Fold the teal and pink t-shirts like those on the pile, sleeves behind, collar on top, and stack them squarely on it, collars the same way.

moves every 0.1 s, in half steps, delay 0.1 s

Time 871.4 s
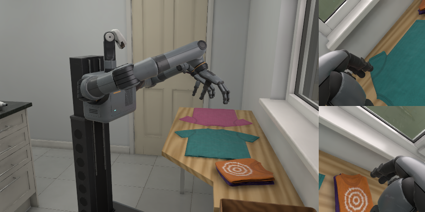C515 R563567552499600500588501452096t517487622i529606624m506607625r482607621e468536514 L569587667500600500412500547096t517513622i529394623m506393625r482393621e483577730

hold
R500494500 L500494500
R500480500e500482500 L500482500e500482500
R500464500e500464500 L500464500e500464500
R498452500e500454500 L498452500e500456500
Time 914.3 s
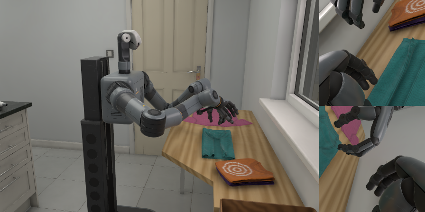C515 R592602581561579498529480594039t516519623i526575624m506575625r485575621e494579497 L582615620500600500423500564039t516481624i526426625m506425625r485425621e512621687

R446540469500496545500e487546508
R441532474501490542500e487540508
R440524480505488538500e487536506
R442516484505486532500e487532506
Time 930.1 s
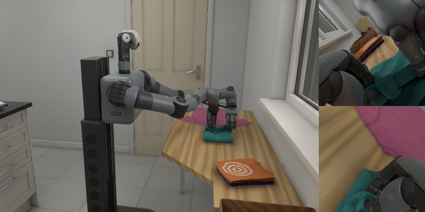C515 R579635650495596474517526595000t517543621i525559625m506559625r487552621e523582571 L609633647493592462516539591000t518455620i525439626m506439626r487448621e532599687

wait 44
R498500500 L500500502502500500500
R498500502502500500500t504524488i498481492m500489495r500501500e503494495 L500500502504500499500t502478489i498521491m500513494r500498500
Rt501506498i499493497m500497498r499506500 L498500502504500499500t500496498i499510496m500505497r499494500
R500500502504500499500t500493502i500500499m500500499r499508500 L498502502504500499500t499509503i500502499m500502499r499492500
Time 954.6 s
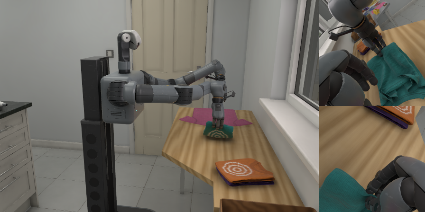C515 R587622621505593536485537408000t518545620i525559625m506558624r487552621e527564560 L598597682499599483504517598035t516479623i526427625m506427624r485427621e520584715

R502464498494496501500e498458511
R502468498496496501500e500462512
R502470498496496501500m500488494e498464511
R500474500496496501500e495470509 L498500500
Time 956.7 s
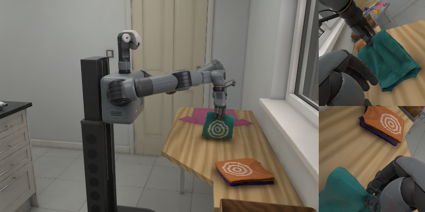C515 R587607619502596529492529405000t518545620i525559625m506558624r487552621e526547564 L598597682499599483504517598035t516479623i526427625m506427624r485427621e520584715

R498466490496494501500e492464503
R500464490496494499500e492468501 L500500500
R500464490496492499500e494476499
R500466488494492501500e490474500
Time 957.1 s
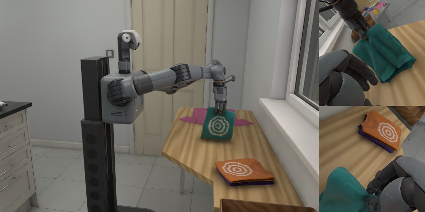C515 R587599617501596526497526404000t518545620i525559625m506558624r487552621e524540564 L598597682499599483504517598035t516479623i526427625m506427624r485427621e520584715

R500468486494492501500e490468502
R502468486494490499500e491474497
R499470484496488499500e494480489
R499474482496488501500e496484489
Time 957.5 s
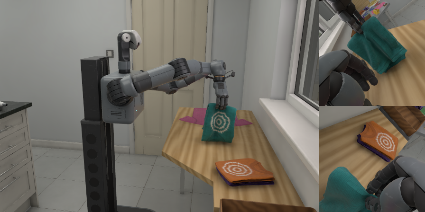C515 R587592614499598522503522403000t518545620i525559625m506558624r487552621e522534564 L598597682499599483504517598035t516479623i526427625m506427624r485427621e520584715

R502474479494488501500
R502474477494486499500
R502474475494484499500
R503474471494482499500
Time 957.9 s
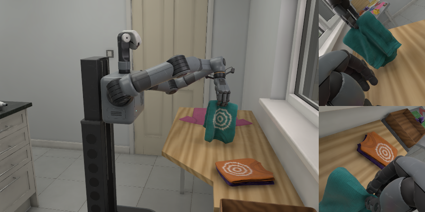C515 R588586609497598518513518403000t518545620i525559625m506558624r487552621e521531561 L598597682499599483504517598035t516479623i526427625m506427624r485427621e520584715

R503476469494480499500 L498500500
R504478467494480499500 L500500500
R504476463493480497500t505528484
R505478461493480497500
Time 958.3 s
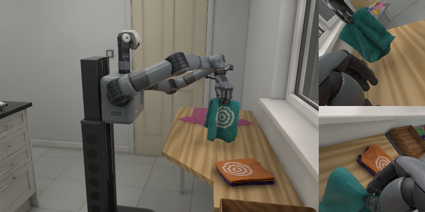C515 R589581603496599513527514405000t518546620i525559625m506558624r487552621e520528555 L598597682499599483504517598035t516479623i526427625m506427624r485427621e520584715

R505480461493478497500
R507482460493478497500
R507484458493478497500e483484462
R507486460493476497500
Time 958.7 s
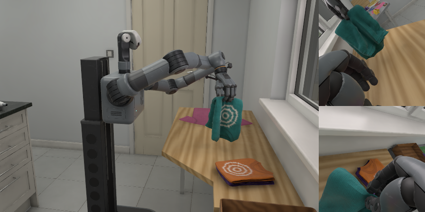C515 R590577594497600508543508410000t518546620i525559625m506558624r487552621e518525546 L598597682499599483504517598035t516479623i526427625m506427624r485427621e520584715

R507488460493476497500 L498498500
R507490460495478497500
R507492460495478495500
R507494460495478495500
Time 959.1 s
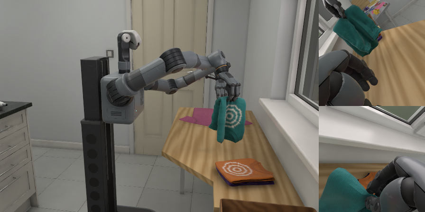C515 R592574585498600503558503419000t518546620i525559625m506558624r487552621e514523538 L598597682499599483504517598035t516479623i526427625m506427624r485427621e520584715

R509496458495478495500 L500500498
R509496458493478495500
R511494458493478495500
R511494458495478495500 L500500502
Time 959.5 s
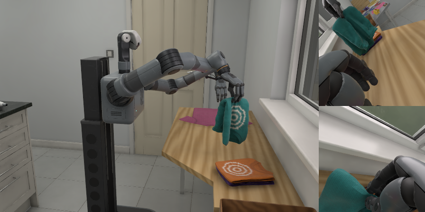C515 R594573576502600498571497430000t518546620i525559625m506558624r487552621e511523529 L598597682499599483504517598035t516479623i526427625m506427624r485427621e520584715

R511496459497478494500
R511496459497478494500
R511496458495478495500
R511496456495478493500 L500500498
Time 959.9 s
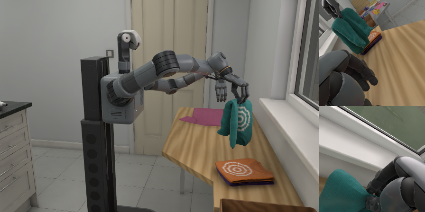C515 R597572567506600496582492443000t517546620i525559625m506558624r487552621e506524520 L598597682499599483504517598035t516479623i526427625m506427624r485427621e520584715

R513496457497478492500
R511498459497480492500
R511498459497480492500
R512498463497480492500 L498498502
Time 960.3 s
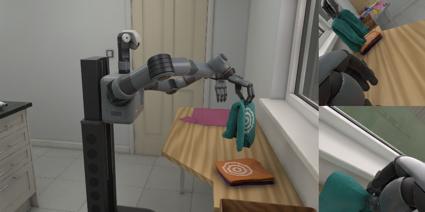C515 R601572557513599494589486457000t517546620i525558625m506558624r487552621e501526512 L598597682499599483504517598035t516479623i526427625m506427624r485427621e520584715

R512498463499480492500
R512500463499480492500
R512500463499480492500
R510500466499480492500
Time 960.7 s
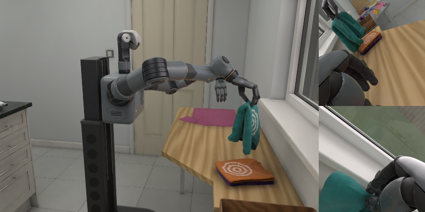C515 R604572549519598495594480472000t517546620i525558625m506558624r487552621e496529505 L598597682499599483504517598035t516479623i526427625m506427624r485427621e520584715

R510500466499482492500 L500500498
R511498468499482492500
R511500470499482492500 L500500500
R509500472499484492500e482504487
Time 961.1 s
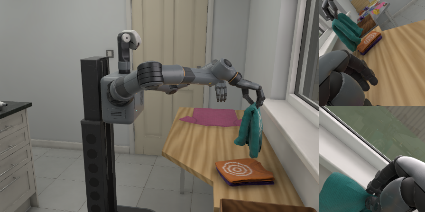C515 R606572542525597497596475486000t517546620i525558625m506558624r487552621e492532500 L598597682499599483504517598035t516479623i526427625m506427624r485427621e520584715

R509500472499484492500
R510500474501484492500
R510502474501486492500
R510502474501486492500t505528484
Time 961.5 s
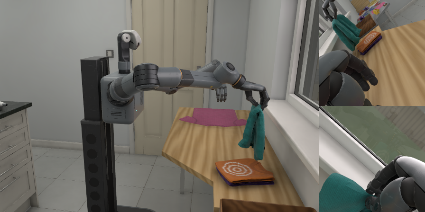C515 R609572536531595500595469498000t517546620i525558625m506558624r487552621e488534498 L598597682499599483504517598035t516479623i526427625m506427624r485427621e520584715

R508502474501486492500
R508500478501486492500
R508500478501488494500m500487494
R509502480501488494500
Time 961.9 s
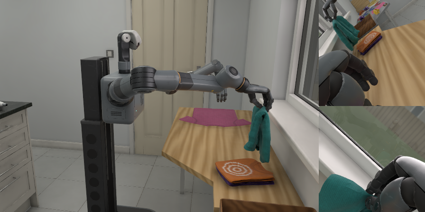C515 R611572531537593504593463508000t517546620i525558625m506558625r487552621e486536496 L598597682499599483504517598035t516479623i526427625m506427624r485427621e520584715

R507502483501490494500
R505500481499490494500
R505500483499490496500t505529483i498476489
R502500489
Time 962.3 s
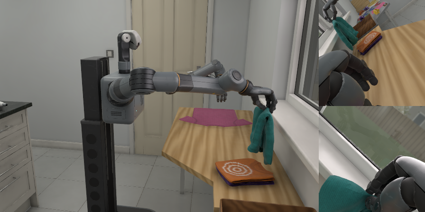C515 R613573526540591507590459515000t517546620i525558625m506558625r487552621e485537495 L598597682499599483504517598035t516479623i526427625m506427624r485427621e520584715

R502500498502498498500
Rr500499500
hold
hold
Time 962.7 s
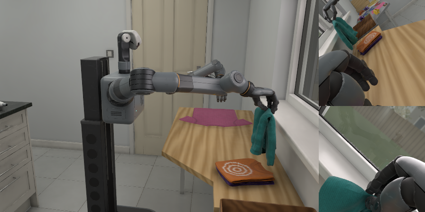C515 R614573525542591509589457517000t517546620i525558625m506558625r487552621e485537495 L598597682499599483504517598035t516479623i526427625m506427624r485427621e520584715

hold
R498500500
hold
hold
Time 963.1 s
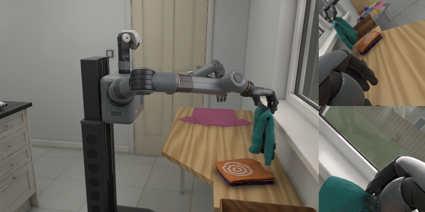C515 R614573525542591509589457517000t517546620i525558625m506558625r487551621e485537495 L598597682499599483504517598035t516479623i526427625m506427624r485427621e520584715

hold
hold
hold
hold
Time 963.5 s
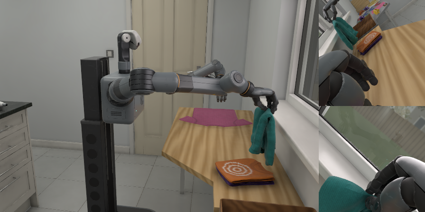C515 R614573525542591509589458517000t517546620i525558625m506558625r487551621e485537495 L598597682499599483504517598035t516479623i526427625m506427624r485427621e520584715

hold
hold
hold
hold
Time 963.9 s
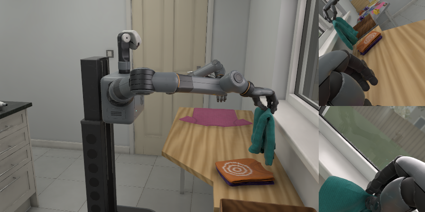C515 R614573525542591509589458517000t517546620i525558625m506558625r487551621e485537495 L598597682499599483504517598035t516479623i526427625m506427624r485427621e520584715

hold
hold
hold
hold
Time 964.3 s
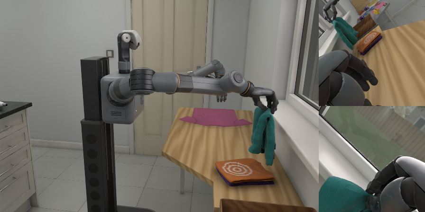C515 R614573525542591509589458517000t517546620i525558625m506558625r487551621e485537495 L598597682499599483504517598035t516479623i526427625m506427624r485427621e520584715

hold
hold
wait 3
R506502501500494500500
R511506502500488498500
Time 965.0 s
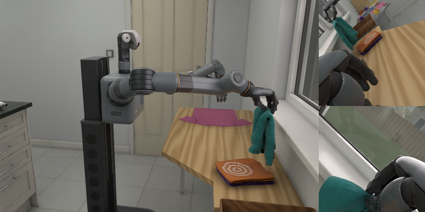C515 R614573525542591509589458517000t517546620i525558625m506558625r487551621e485537495 L598597682499599483504517598035t516479623i526427625m506427624r485427621e520584715

R513508502500484498500
R512510500500484498500e516500507
R512510500499486496500
R511510502499488496500
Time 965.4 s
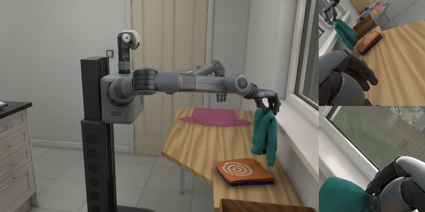C515 R617575526541590513586457526000t517546620i525558625m506558625r487551621e488537496 L598597682499599483504517598035t516479623i526427625m506427624r485427621e520584715

R507514503502488498500
R506514501501490496500
R504516497
R500518498500498498500
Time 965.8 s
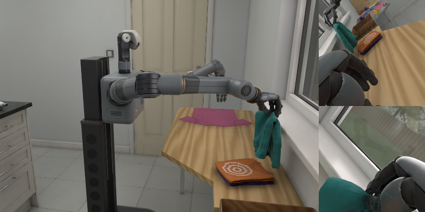C515 R619578526543589517582454533000t517546620i524558625m506558625r487551621e491541496 L598597682499599483504517598035t516479623i526427625m506427624r485427621e520584715

R498518500502498498500
R498522500501498496500
R498524498
R498526498502500498500
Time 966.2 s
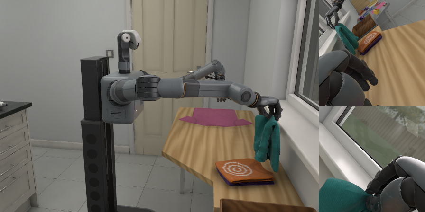C515 R619582526544588518581452534000t517546620i524558625m506558625r487551621e491544495 L598597682499599483504517598035t516479623i526427625m506427624r485427621e520584715

R496524501
R494524499502500498500
R489522498501500496500
R485520496501500496500e487496494
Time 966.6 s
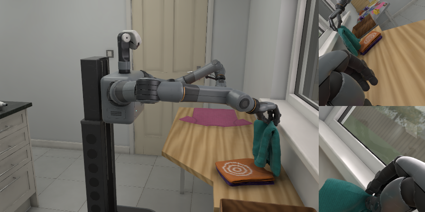C515 R618588526546587519580450534000t517546620i524558625m506558625r487551621e490546494 L598597682499599483504517598035t516479623i526427625m506427624r485427621e520584715

R479520498
R477518498502500498500
R475520496502500498500
R475522496501500496500
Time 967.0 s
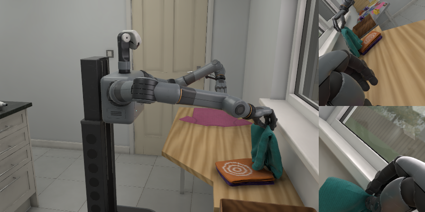C515 R614592525548585520579448533000t517546620i524558625m506558625r487551621e487545493 L598597682499599483504517598035t516479623i526427625m506427624r485427621e520584715

R475522496
R475522498502498498500
R475522496501500496500e485490496
R473524497501500496500e488480502
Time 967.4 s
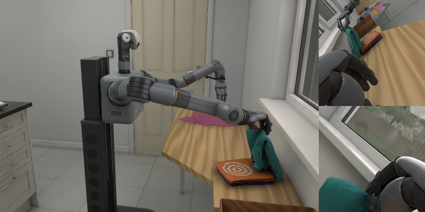C515 R609597524550584521577446533000t517546620i524558625m506558625r487551621e483544491 L598597682499599483504517598035t516479623i526427625m506427624r485427621e520584715

R473518499501500496500
R471522497501500496500
R471522497503500495500
R470524493503502495500
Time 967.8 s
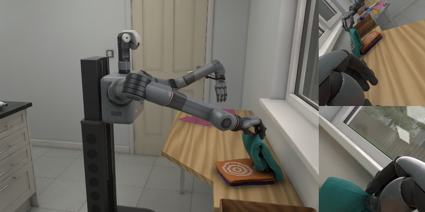C515 R603602523553582522575443532000t517546620i524558625m506558625r487551621e479541491 L598597682499599483504517598035t516479623i526427625m506427624r485427621e520584715

R470524493501502496500
R471522497501500496500
R473522497501500496500
R475522496501500496500
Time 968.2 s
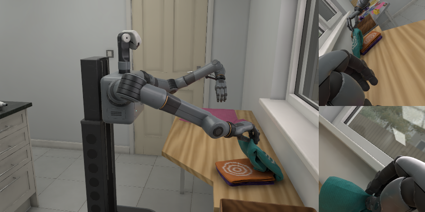C515 R597607522556580522574440530000t517546620i524558625m506558625r487551621e475542489 L598597682499599483504517598035t516479623i526427625m506427624r485427621e520584715

R473524497501500496500
R471522497503502495500
R471522497
R471522495501502496500
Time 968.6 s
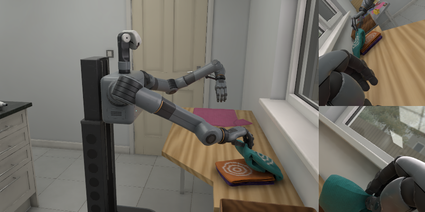C515 R591612521559577523572437528000t517546620i525558625m506558625r487551621e471544488 L598597682499599483504517598035t516479623i526427625m506427624r485427621e520584715

R473524495
R473522495501500496500
R473520497501500496500
R475520494501502496500i498475488
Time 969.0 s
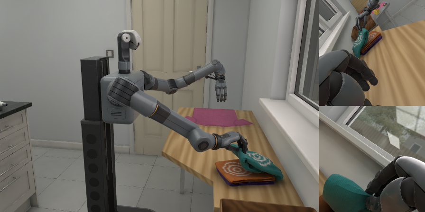C515 R585616520561575523570434527000t517546620i525558625m506558625r487551621e468546486 L598597682499599483504517598035t516479623i526427625m506427624r485427621e520584715

R477520496
R477520498502502498500
R479516498501502496500
R479516496
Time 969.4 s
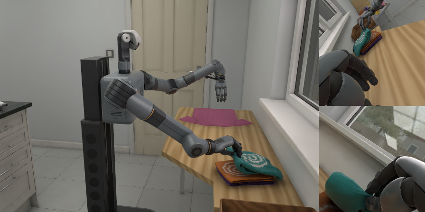C515 R580621519564574523569432525000t517546620i524558625m506558625r487551621e465547486 L598597682499599483504517598035t516479623i526427625m506427624r485427621e520584715

R481516497502502498500
R481516497502502498500
R483514497
R483512497502502498500
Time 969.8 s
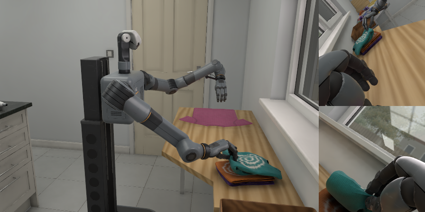C515 R576624518566572523568431524000t517546620i524558625m506558625r487551621e464548485 L598597682499599483504517598035t516479623i526427625m506427624r485427621e520584715

R483512497502502498500
R486512498
R486512498500500498500
R486512498499502496500e506502501
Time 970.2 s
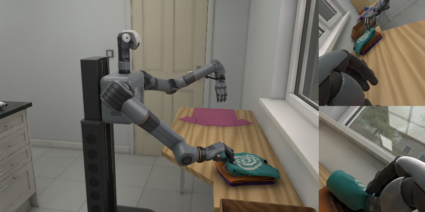C515 R572627517567571522567430523000t517546620i524558625m506558625r487551621e462549485 L598597682499599483504517598035t516479623i526427625m506427624r485427621e520584715

R487510498
R490508500
R493506497502500500500
hold
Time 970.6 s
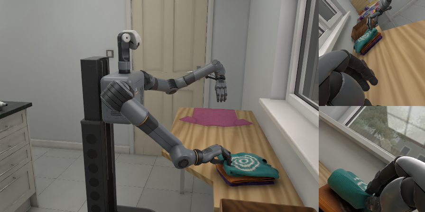C515 R570629517568570521566429522000t517546620i524558625m506558625r487551621e463549485 L598597682499599483504517598035t516479623i526427625m506427624r485427621e520584715

R500500500
hold
hold
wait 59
R496502501
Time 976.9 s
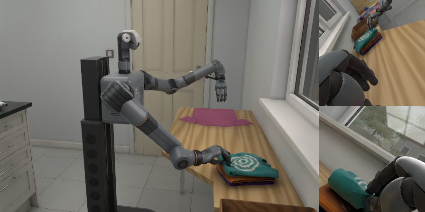C515 R569630517568570522566428522000t517546620i524558625m506558625r487551621e463549485 L598597682499599483504517598035t516479623i526427625m506427624r485427621e520584715

R494504501500502500500
R492506499
R490508500
R488508500
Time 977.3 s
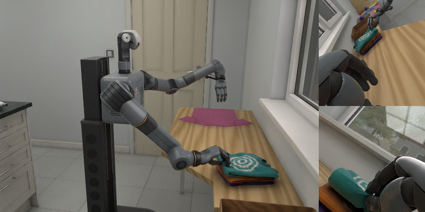C515 R568631516568570521566428521000t517546620i524558625m506558625r487551621e462549485 L598597682499599483504517598035t516479623i526427625m506427624r485427621e520584715

R490508500
R492506501500502498500
R492504501
hold
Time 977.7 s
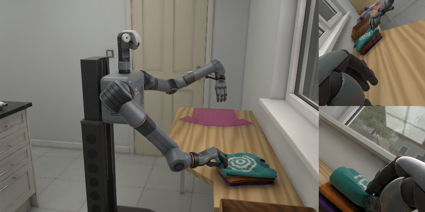C515 R566632517569569521566428521000t517546620i524558625m506558625r487551622e462550485 L598597682499599483504517598035t516479623i526427625m506427624r485427621e520584715

hold
R500500500
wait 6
Rt505526486i498477490m500487494
Rt502512495i499486495m500493497r500504500
Rt501494502i500498499m500500499r499508500
Rt500489503i500500499m500501499r499507499
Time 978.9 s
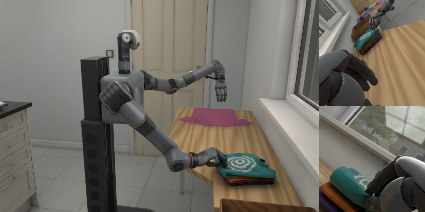C515 R566632517569569521566428521000t517545621i524558625m506558625r487553621e462550485 L598597682499599483504517598035t516479623i526427625m506427624r485427621e520584715

R500500502502500502500t500483503i501505499m500505499r499508499
Rt500488502i500503500m500502500r500503500
Rt500490500i501507500m500507500r499507500
R498498498t500498500i500502500m500502500r500503500
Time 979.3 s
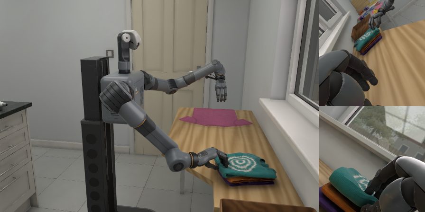C515 R566632517569570521567428520015t517530624i525562624m506561624r486561621e462550485 L598597682499599483504517598035t516479623i526427625m506427624r485427621e520584715

R493496497t500496500i501506500m500506500r499507500
R489494498498498502500t500499500i500503500m500502500r500503500
R483490497499498504500t500496500i501506500m500506500r499506500
R479484496499498506500t500498500i500502500m500502500r500502500
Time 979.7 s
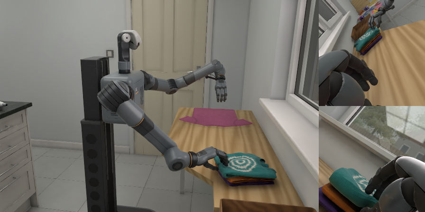C515 R564631516568571521567429521023t517527624i525567624m506566624r486567621e460549485 L598597682499599483504517598035t516479623i526427625m506427624r485427621e520584715

R477478494497498507500t500496500i500504500m500504500r500504500
R481476495497498509500
R488476500497498509500
R494474501497498509500
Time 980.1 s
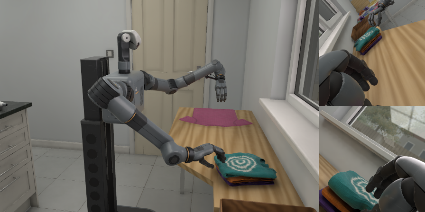C515 R560627515563575521571433523031t517523624i526571624m506570624r485571621e452546485 L598597682499599483504517598035t516479623i526427625m506427624r485427621e520584715

R496470503496498511500
R496468503496498511500
R496466503498498511500
R499466504498498511500
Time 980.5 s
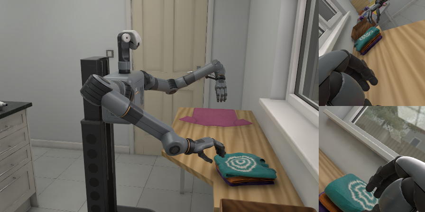C515 R559621516557580520576440526032t517523624i526571624m506571624r485571621e445544486 L598597682499599483504517598035t516479623i526427625m506427624r485427621e520584715

R500466502496498511500
R500468502496498511500
R500474502497498509500
R501480504497500507500
